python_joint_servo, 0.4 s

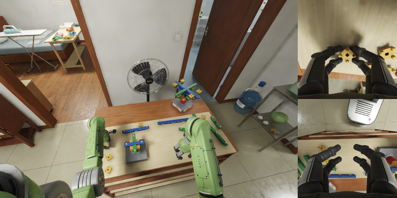R joints -7 -51 88 73 123 144 24, 377 -163 1019, -1 0 -100, -25 97 0, 31, tips 18 -23 146, 18 24 147, -18 24 147, -18 -24 147. L joints 20 -7 46 50 34 -108 37, 475 340 844, 0 1 -100, -93 -38 0, 25, tips 18 21 147, 18 -20 146, -18 -21 146, -18 20 146. Torso joints 827. Base. Head 5 45. Camera 114 7 1677, 71 6 -70, 8 -100 0
right.servo_j([-0.114, -0.887, 1.541, 1.280, 2.141, 2.522, 0.427])
right.gripper.move(0.031)
right.move_thumb(0.018, -0.023, 0.146)
right.move_index(0.018, 0.024, 0.147)
right.move_middle(-0.018, 0.024, 0.147)
right.move_ring(-0.018, -0.024, 0.147)
left.servo_j([0.343, -0.120, 0.804, 0.865, 0.593, -1.878, 0.641])
left.gripper.move(0.025)
left.move_thumb(0.018, 0.021, 0.147)
left.move_index(0.018, -0.020, 0.146)
left.move_middle(-0.018, -0.021, 0.146)
left.move_ring(-0.018, 0.020, 0.146)
torso.move(0.827)
base.move(0.000, 0.000, 0.000)
head.move(0.079, 0.779)

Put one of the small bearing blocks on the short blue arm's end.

right.servo_j([-0.114, -0.886, 1.541, 1.279, 2.141, 2.522, 0.427])
right.move_thumb(0.018, -0.024, 0.146)
left.servo_j([0.342, -0.122, 0.806, 0.866, 0.593, -1.878, 0.642])
left.gripper.move(0.016)
left.move_thumb(0.018, 0.015, 0.147)
left.move_index(0.018, -0.016, 0.146)
left.move_middle(-0.018, -0.016, 0.146)
left.move_ring(-0.018, 0.016, 0.146)
